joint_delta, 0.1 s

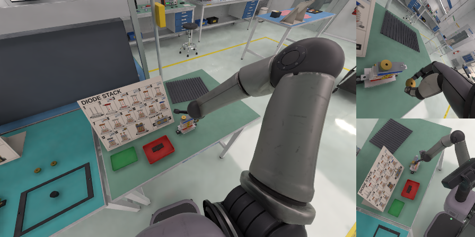R joints 141 29 11 120 68 47 -52, 478 -244 148, 0 0 -100, 73 -69 0, 11, tips 13 22 105, 14 53 106, 6 38 53, -8 36 47. Torso joints 808. Base. Head -18 52. Camera 121 -25 674, 59 -19 -79, -31 -95 0

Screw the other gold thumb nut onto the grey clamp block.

R476486514414535438382489t500513497i502488496r500499500 B500500500 E500499
